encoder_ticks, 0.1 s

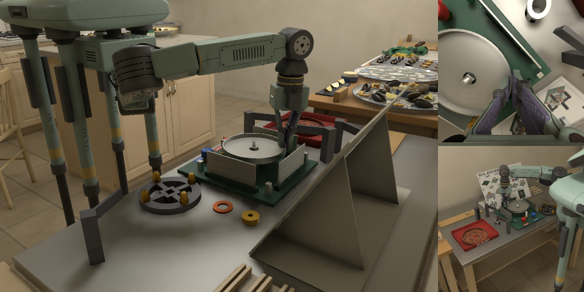R joints 40 113 -82 98 -66 96 -78, 699 103 90, -2 -2 -100, 66 75 -3, 3. Torso joints 553. Base. Camera 1114 -643 445, -60 70 -40, 76 64 -2
2507,3332,1116,3166,1301,3140,1160,3,553,0,0,2048

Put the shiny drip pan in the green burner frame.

2506,3328,1110,3169,1297,3137,1162,0,553,0,0,2048
